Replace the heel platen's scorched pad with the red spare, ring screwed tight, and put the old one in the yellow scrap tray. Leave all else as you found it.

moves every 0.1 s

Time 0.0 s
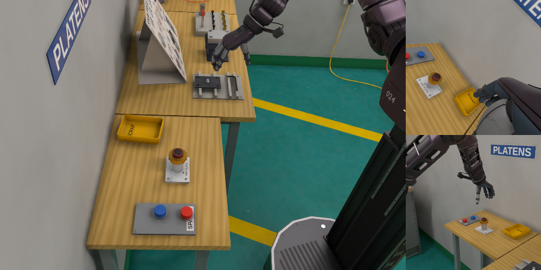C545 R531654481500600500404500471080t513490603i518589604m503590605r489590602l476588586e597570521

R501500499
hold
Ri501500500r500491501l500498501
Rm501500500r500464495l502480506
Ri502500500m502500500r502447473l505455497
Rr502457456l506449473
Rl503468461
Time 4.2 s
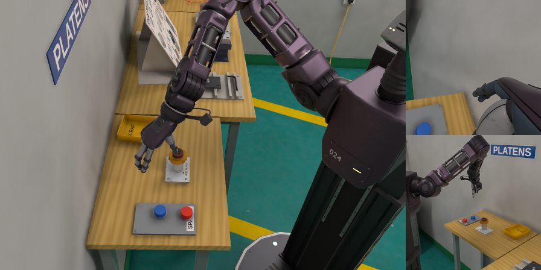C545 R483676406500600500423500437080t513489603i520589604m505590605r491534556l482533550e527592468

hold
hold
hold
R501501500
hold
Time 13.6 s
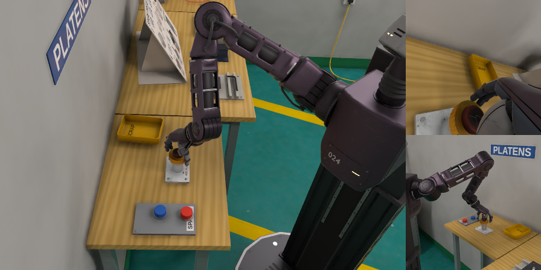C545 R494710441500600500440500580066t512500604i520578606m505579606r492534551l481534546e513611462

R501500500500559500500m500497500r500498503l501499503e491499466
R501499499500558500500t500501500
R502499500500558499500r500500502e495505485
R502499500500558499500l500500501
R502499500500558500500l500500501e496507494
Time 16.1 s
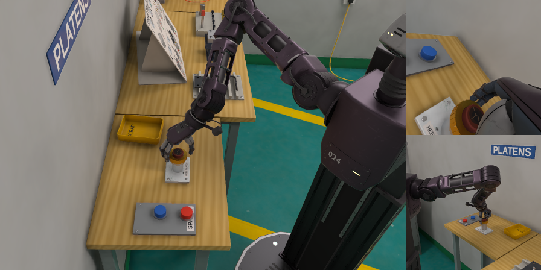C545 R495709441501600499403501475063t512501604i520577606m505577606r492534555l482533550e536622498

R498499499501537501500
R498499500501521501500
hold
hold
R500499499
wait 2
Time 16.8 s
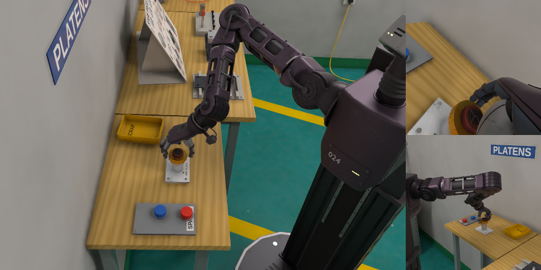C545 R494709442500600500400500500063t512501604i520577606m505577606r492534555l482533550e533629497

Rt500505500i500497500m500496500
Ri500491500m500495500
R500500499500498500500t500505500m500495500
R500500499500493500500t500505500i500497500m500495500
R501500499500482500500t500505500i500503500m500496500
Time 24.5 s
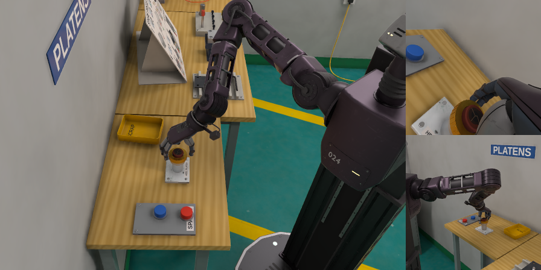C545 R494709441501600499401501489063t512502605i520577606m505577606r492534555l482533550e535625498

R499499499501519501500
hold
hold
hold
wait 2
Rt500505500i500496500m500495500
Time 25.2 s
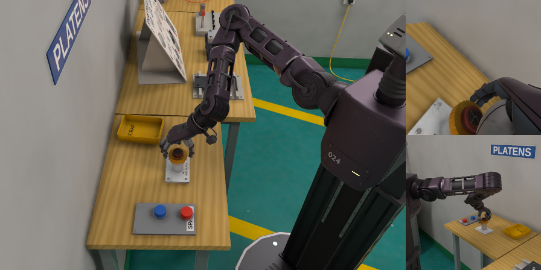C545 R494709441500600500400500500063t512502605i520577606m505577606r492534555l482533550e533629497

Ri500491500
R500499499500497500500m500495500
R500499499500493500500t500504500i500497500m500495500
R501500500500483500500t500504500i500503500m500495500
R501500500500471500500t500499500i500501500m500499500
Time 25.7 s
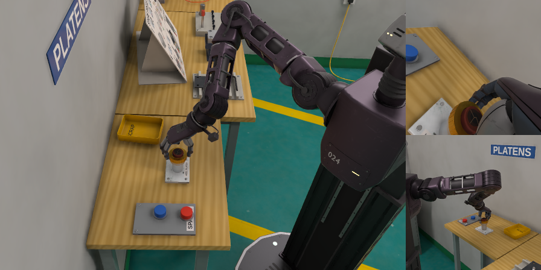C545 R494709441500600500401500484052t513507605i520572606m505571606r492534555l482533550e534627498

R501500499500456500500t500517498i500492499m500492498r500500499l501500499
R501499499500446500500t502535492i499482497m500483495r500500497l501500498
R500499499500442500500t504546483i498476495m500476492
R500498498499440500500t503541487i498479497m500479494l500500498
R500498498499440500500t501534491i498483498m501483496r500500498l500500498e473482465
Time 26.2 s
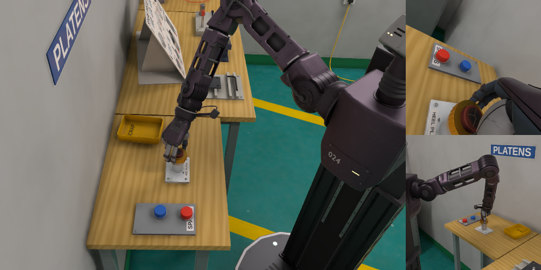C545 R494709442500600500456500410047t514510605i520570605m504569605r492534552l482533547e532612491

R500499498499440500500t499526494i499487499m501487497r500500498
R501499498500441500500t498519497i499493499m501492498r500500498l501501498
R501499498500441500500t498513499i499495500m501494499r500500498
R501499498500440499500t498509499i499497500m501496499r500500498l500500498e476515475
R501499499500440499500t498506500i500499500m501497500r500500498l500500498
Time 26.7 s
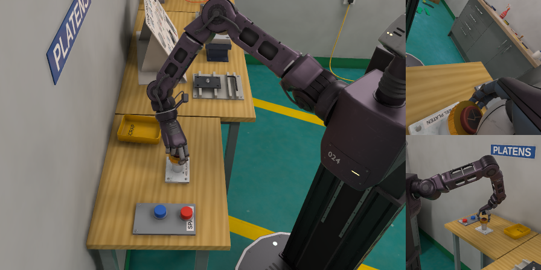C545 R494709442500600500556500417049t513508605i520570606m505570605r492534549l482534545e520615477

R501499499500441500500t498508500i500498500r500501498
R501499499500441500500t498515499i499494500m501493499l500501499
R501499499500441500500t500526495i499488499m500487497l500501500
R502499499500440500500t502539488i498481497m500480494r499501500
R502499499500441500500i498481497m500480494e491493462
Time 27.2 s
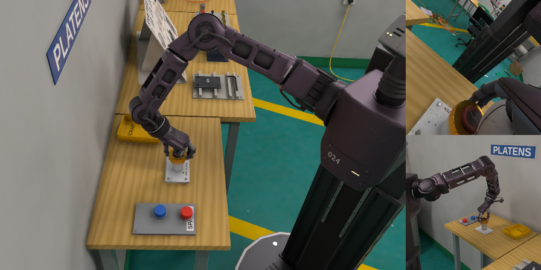C545 R494709441500600500600500507047t513510605i520570606m505570605r491535548l482535544e510617461

R502499499500441500500t502536489m500479494r500501499l500500499
R502499499500442500500t501530492i498484497m500483496
R502499499500441500500t500522496i499488499m500487498
R502499500500440500500t500516497i499491499m501490498e503487485
R502499500500441500500t499512499i499494500m501492499e504489498
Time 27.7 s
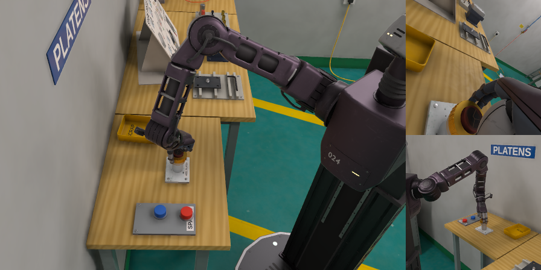C545 R494709441500600500545500589048t513509604i521570605m505570605r492536547l482535543e510611447

R501499500500442500500t499509499i499495500m501494499e505492509
R501499500500441500500t499507500i499496500m501495500e505492513
R501499499499441500500t500510499m500494499r500500501l500500501e506495521
R501499499499440501500t500517498i499493499m500491498
R501499499499441501500t501525496i498488499m500487497
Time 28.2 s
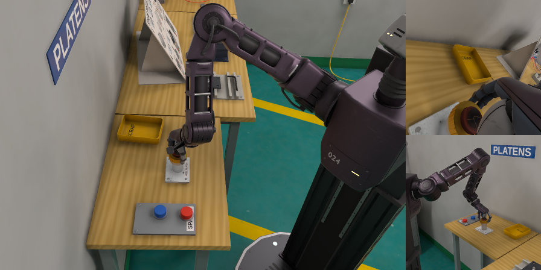C545 R494709442500600500446500584048t512508604i520569605m505570605r492536548l482535543e512608454

R501499499500442501500t502530494i498486498m500485496
R501499499500448500500t502528495i499487499m500486497r500500499
R501498499500454500500t501525495i499488498l500500499
R501497499500465500500t501523496i499489499m501488498
R501495499500476501500t501520497i498490499m501489498e512498524
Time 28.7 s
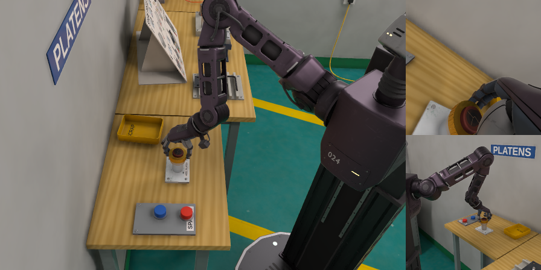C545 R494708442501600500402501521048t513509605i520570605m505570606r492536547l481535543e518605466

R501495499500487501500t500517497i498492499m501490498e509499517
Rt500514498i499493499m500491498e505499509
Rt500513499m500492499
hold
Ri499493500
R501497499t500507499i499497500m500496499
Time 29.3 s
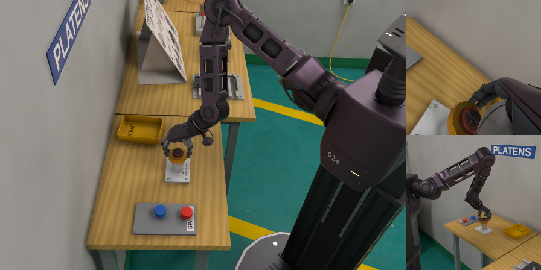C545 R494708442500600500401500513049t513508605i520570605m505570606r492536547l481535543e520605471

R501499499t500501500i500501500m500500499e501503505
R501500499500507500500t500498500i500502500m500502500e500509509
R501500499500517500500t500496500i500504500m500504500
R501500499500532500500t500493500i500507500m500507500r500500501l500500501
R501500499500546500500t500495500i500505500m500505500r500497503l501499504e484508476
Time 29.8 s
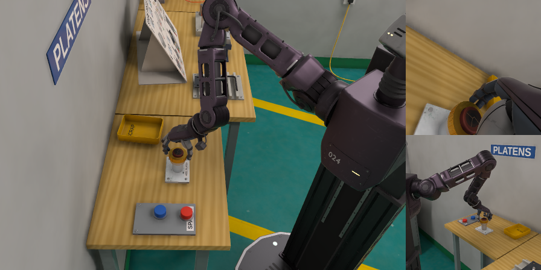C545 R494708441500600500410500543061t513502605i520576605m505576606r492536548l481535543e519609472

R501500500500555500500i500502500r500498505l500499503e482502462
R501500499501557500500r500499503l501498503e484496453
R501500499500558500500t500501500m500500499r500500502l500499503e489499463
R501500499500559500500r500500502l501500503
R502500500500559499500e494505482
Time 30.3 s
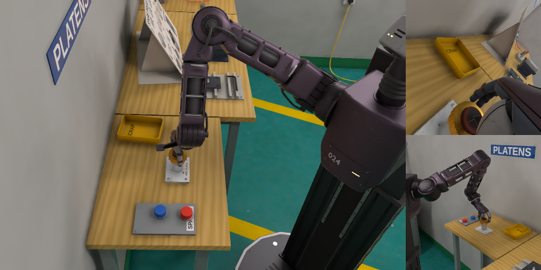C545 R494708441499600500489500599062t513502605i520577605m505577605r492534553l482533548e511610454

R502500500500558499500r500500502
R502499499500558500500r500500502l500500501e496506491
R502499499499558500500
R502499500500558500500e497509504
R502500500499558500500r500500501e498509509
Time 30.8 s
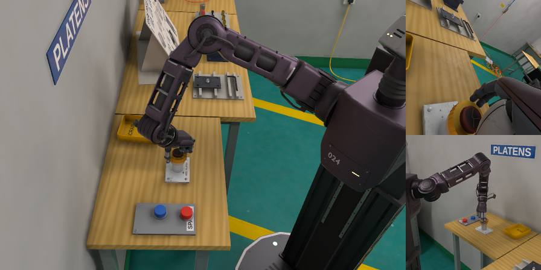C545 R494708441500600500579500561062t513502605i520577605m505577605r492533555l482533550e509614452

R501500500500558500500
R501500499499558500500
R502499500499558500500
R502499500499558500500
R502499500500558500500
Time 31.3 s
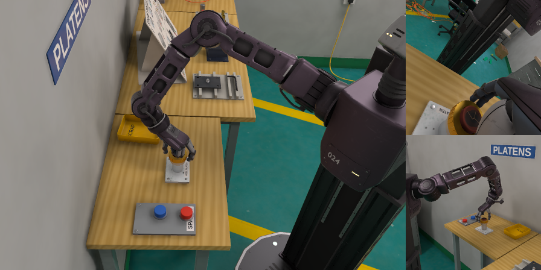C545 R494708441500600500593500464062t513502605i520577605m505577605r492533555l482533550e512618465

R502500500500557500500
R502500499500552500500
R501500499500541500500
R501499499500526500500
R501499499500512500500
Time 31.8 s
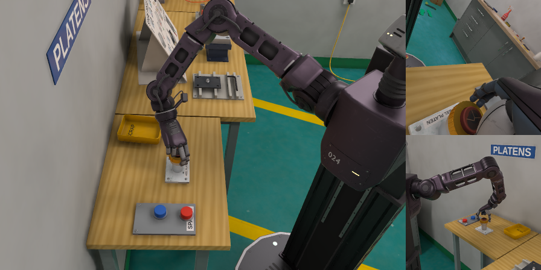C545 R494708441500600500547500412062t513502605i520577605m505577605r492533555l482533550e520616479

hold
R500500499500500500500
hold
Rt500504500i500496500m500495500
hold
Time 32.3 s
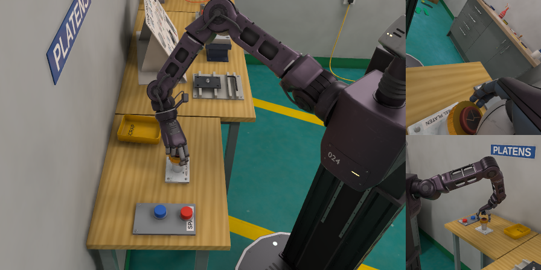C545 R494708441500600500546500411060t513503605i520576605m505576605r492533555l482533550e521616479

R501499500500499500500t500504500i500496500m501495500
R501499500500497500500t500504500i500496500m501495500
R501500499500493500500t500504500i500496500
R501500499500483500500t499500500i500496500m500500501
R501500499500471500500t500517499i499493500m500492499r500500499
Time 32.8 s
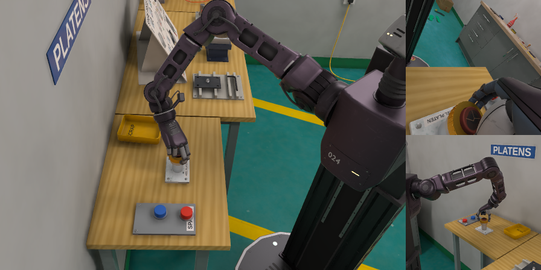C545 R494708441500600500556500417051t513506605i520570605m506571605r492533555l482533550e519617478

R501499500500459500500t502535492i499485498m499484496r500500498l500500498
R501499499500451500500t504547483i498478495m499477492r500500497
R501500499500447500500t503544485i499479496m499478493l501500498
R501499499500447500500t502540487r500500498l501500498
R501499499500447501500t500532492i499483498m500483496r500500498e488490457
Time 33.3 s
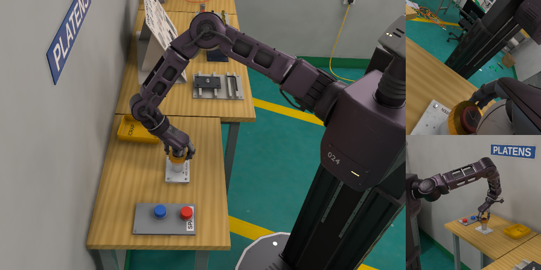C545 R494708442500600500600500494047t514509605i520569605m504569605r492533552l483533547e511619465

R501500499500447501500t498524495i499488498m501487497r500500498l500500498
R501499499500447500500t498517497i499491499m501490498r500500498l500500498
R501499499500447500500t497513498i499493499m501493499r500500498
R501499499500447500500t497510499i499495500m501494499r500500498l500500498
R501499499500446500500t497508500i500496500m501495500r499501499l500501499
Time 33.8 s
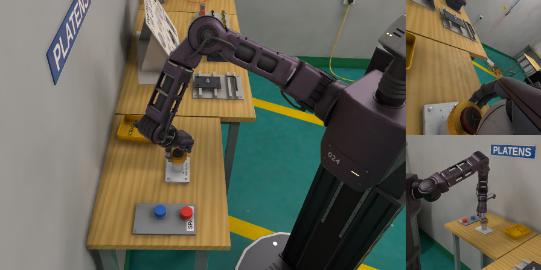C545 R494708442501600500564500577049t512508604i520570605m506570605r492533549l482533544e509612449

R501499499500447500500t498509499m500494499e504488492
R501499499500447501500t500515499i499493500m499491499l500501500e504493508
R501499499499447501500t501524496i499489499m499487497r500501500
R502499500499447500500t502531494i498485498m499483496r500501499e505497519
R502499499500448500500t503530494m500484496l500501499
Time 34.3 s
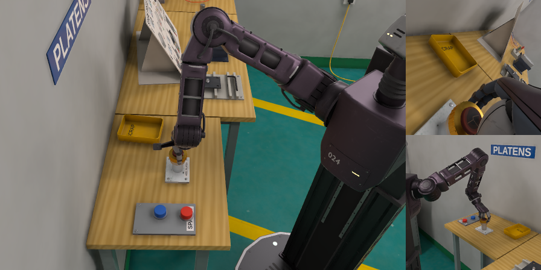C545 R494708441501600500476500597048t512509605i520569605m505570605r492535548l482534544e512608450

R501499499499447501500t503528494i498487498m500485496r500501499e507495523
R501499499499447501500t502524496i499489499m500487497r500501499
R502499499500448500500t502521497i499490499m500489498
R502499499500451500500t501518498i499492499m500490498r500501499
R501499499500456500500t501514498i499494499m500492498
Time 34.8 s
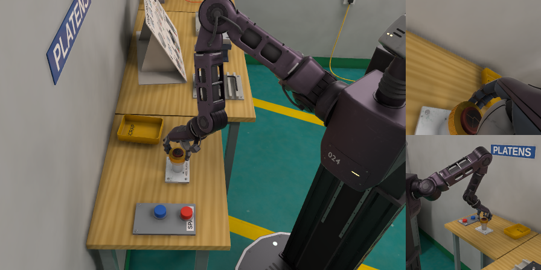C545 R494708441501600500409500542048t512508605i520569605m505570605r492536547l482535543e516605461

R501497500500465500500t500512499i499495500m500493499
R501495500500476501500i499494500m500492499e513498524
R502496499500487501500t500516498i499492499m500490498e508500517
Rt501522497i499489499m500488497e503501508
R500499499500500500500t501524496i499489499m500487497
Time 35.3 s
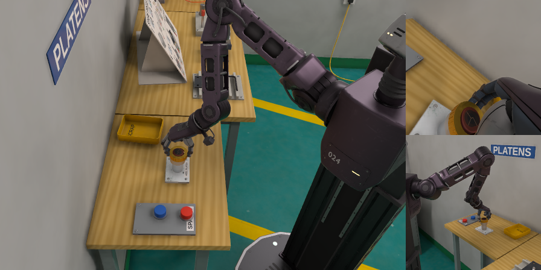C545 R494707442500600500401500513048t512508604i520569605m505570605r492536547l482535543e521604470

R500499499t501523496
Rt501522497i499490499m500488498
R500495500t501521497i499491499m500489498e504498504
R499490499t501519497e508495508
R499480499500501500500t501518498i499492499m500490498e514488510
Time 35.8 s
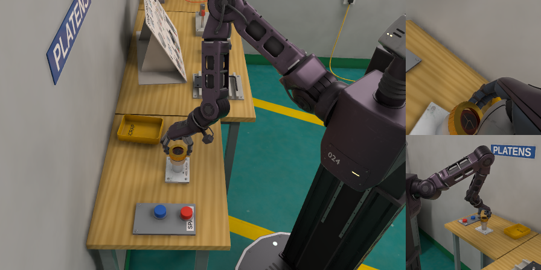C545 R494705441500600500401500513048t512508604i520569605m506569605r492536547l482535543e522603472

R498469500500503500500e521479511
R487468502500505500500t501517498m500491498e520481509
R469477505500507500500
R455490509500508500500
R448498510500508500500t501518498m500490498
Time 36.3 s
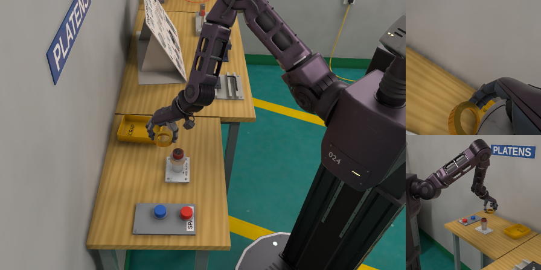C545 R483694444500600500403500523048t512508604i520569605m506569605r492536547l482535543e528596473

R454511508500508500500
R465526506500509501500
R479540504500509501500e473540497
R491549503500508501500e475545499
R499549501500507501500
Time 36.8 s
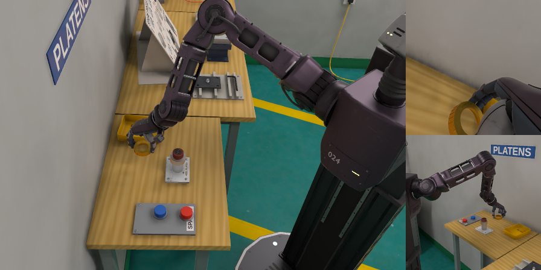C545 R467711447501600500407501537048t512508604i520569605m506569605r492536547l482535543e516610468

R502544500500506501500
R503534499500504501500
R503524499500502500500
R502513500500501500500
R501505500
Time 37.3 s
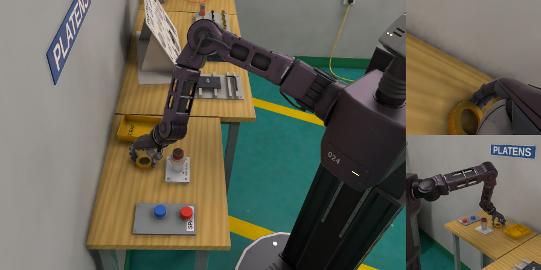C545 R467725447500600500409500542048t512508604i520569605m506569605r492536547l482535543e511624467

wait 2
Rt501514499i499494500m500493499
Rt500505500i500498500m500497500
Rt500499500i500501500m500501500
R501498499t500497500i500503500m500503500
R501491499500501500500t500495500i500505500m500505500
R501481499500502500500t500494500i500507500m500507500r500499504l500498502
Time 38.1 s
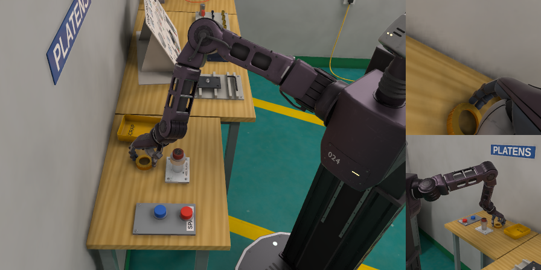C545 R467723447500600500410500543057t512503605i520573605m506574605r492536547l482535543e511624467

R501466500500503500500t500497500i500505500m500505500r500499503l500499502
R502455500500504500500m500502500r500498505l500498505
R505448499500506500500r500500503l500499503e517459499
R511449497500507500500r500500503e519458496
R527461494501508500500r500500502l501500501
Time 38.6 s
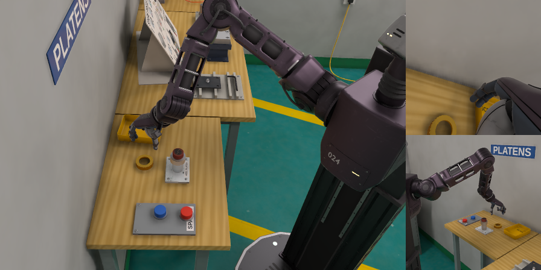C545 R470700447500600499414500551063t512501605i520577605m506577605r492535553l482533547e518607468

R542476491501507500500l501500501
R550490490501507500500r500500502l500500501
R550496489500506500500l500500502
R540500491500504499500r500500501
R528501493500503499500r500499501
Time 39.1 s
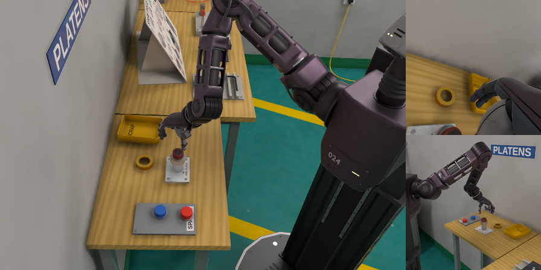C545 R490696442499600500419500559063t512501605i520577605m506577605r492535555l482533550e523599468

R515501496
hold
hold
R501500499
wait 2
R501505499t500505500i500495500m500495500
R501511499e492508497
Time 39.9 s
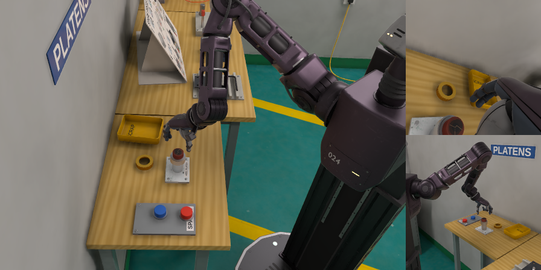C545 R494697441500600500420500560061t512502605i520576605m506576605r492534556l482533550e522600468

R501519499i500495500m500495500e488515496
R501523499t500504500i500495500m500495500
R501520500t500504500
R501514500t500501500i500499500m500499500
R501507499t501511499i500495500m500495499r500500499l500500499
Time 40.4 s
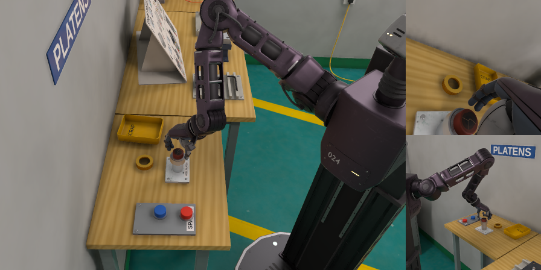C545 R494706441500600500420500560048t512508605i520569605m506569606r492534556l482533550e517608466

R501502499t500502500i500499500m500499500r499500500l501500500
Rt500510499i500495499m500495499r500500499l500500499
Rt500497500i500502500m500502500r500500501l500500501
hold
Rt500503500i500495500m500496500
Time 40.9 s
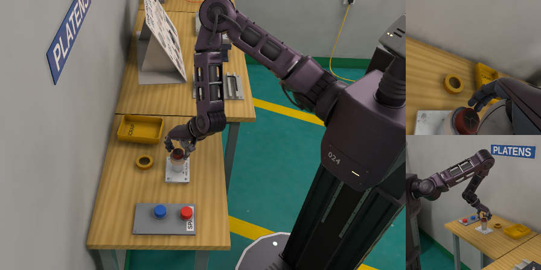C545 R494707441500600500420500560042t513512604i520567605m506568605r492534556l482533550e516609466

Rt500505500i500495500m500495500
Ri500495500r500500499
Rt500504500i500496500m500496500
Rt500504500i500498500m500498500l500500499
Rt500502500i500498500m500497500
R501499499500499500500t500506499i500497499
Rt501514496i499492498m500493498r500500498l501500498
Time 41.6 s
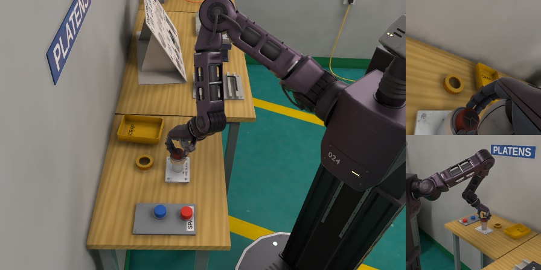C545 R494707441500600500420500560028t513519604i520560605m505560605r492534555l482533550e516609466

R501496499500500500500t502521494i499489498m499490497
R501488500i499490498r500500497l501500498
R496480505500501500500i499489498m500489497l501500498
R489475514t501516496i499491498m500491497r500500498
R480479525500502500500t501513497i499493498m500493498r500500498l500500498e520480513
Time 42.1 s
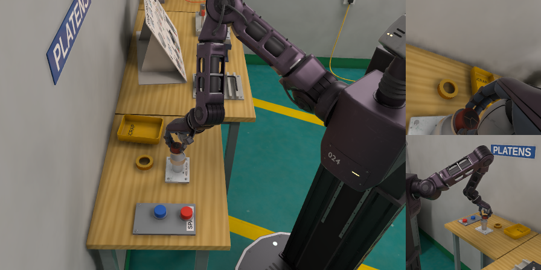C545 R492700444500600500420500561025t513520604i520558605m505559605r492533552l483533547e521603469

R472488534t500510498i499495499m500495499r500500498l500500498e516488514
R466496540t500507499i499496499m500497499r500500498e511496513
R464499542501501501500t500505499i499498500r500501498l500501499e507501511
R465499543501502501500t501504499m500498499r500501499e503503508
R466499542t501503499i500499499m500499499r500502500l500501500e500505506
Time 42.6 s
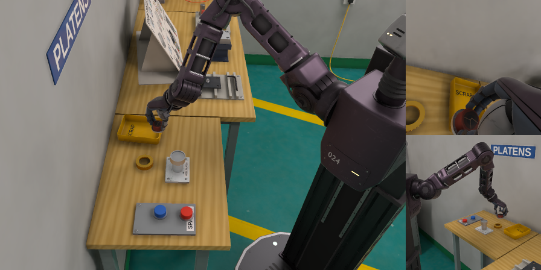C545 R476697464500600500422500563027t513519604i520559606m505560605r492534549l482534544e527600475

R466501541i500499500r500501502l500500502
R466506540500501500500t500505499i500498499m500498499
R472517533500502500500t500509498i499495499m500496499
R482534522t501515497i499492498m500493498r499500499l500500499
R491545511501502501500t502518495i499491498m500491497r499500498
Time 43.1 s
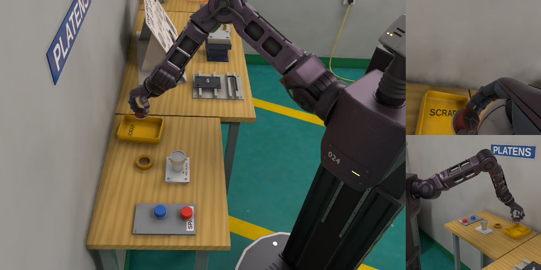C545 R461704482501600499423501564026t513520604i520559605m505560605r492535551l482534546e523609478

R497548503l500501498
R501539500t501515496i499492498m500492498r500501498
R502528499t501513497i499493499m500493498r500501498l500501498
R502515499t501512497m500494498e498516503
R501506499t501510498i499494499m500495499
